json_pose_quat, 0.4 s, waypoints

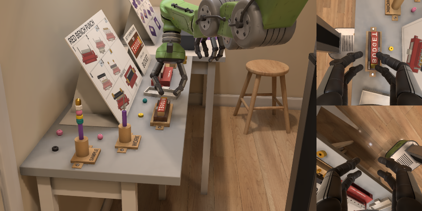R 188 -578 76, 0 0 -100, -67 74 0, 41, tips 18 -28 147, 18 29 147, -18 28 147, -18 -28 146. L 327 -206 72, 2 43 -90, 100 -3 1, 29, tips 18 23 146, 18 -23 147, -18 -23 147, -18 23 147. Base. Camera 275 968 542, 7 -91 -40, -100 -7 0
{"right": {"position": [0.188, -0.578, 0.076], "rotation": [0.000, 0.362, -0.932, 0.000], "gripper": 0.041, "thumb": [0.018, -0.028, 0.147], "index": [0.018, 0.029, 0.147], "middle": [-0.018, 0.028, 0.147], "ring": [-0.018, -0.028, 0.146]}, "left": {"position": [0.327, -0.206, 0.072], "rotation": [0.153, -0.700, -0.678, -0.163], "gripper": 0.029, "thumb": [0.018, 0.023, 0.146], "index": [0.018, -0.023, 0.147], "middle": [-0.018, -0.023, 0.147], "ring": [-0.018, 0.023, 0.147]}, "base": [0.000, 0.000, 0.000]}

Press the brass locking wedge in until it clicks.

{"right": {"gripper": 0.040, "thumb": [0.018, -0.029, 0.147], "middle": [-0.018, 0.028, 0.146], "ring": [-0.018, -0.029, 0.146]}, "left": {"position": [0.320, -0.206, 0.063], "rotation": [0.154, -0.700, -0.678, -0.163], "middle": [-0.018, -0.022, 0.146], "ring": [-0.018, 0.022, 0.146]}}
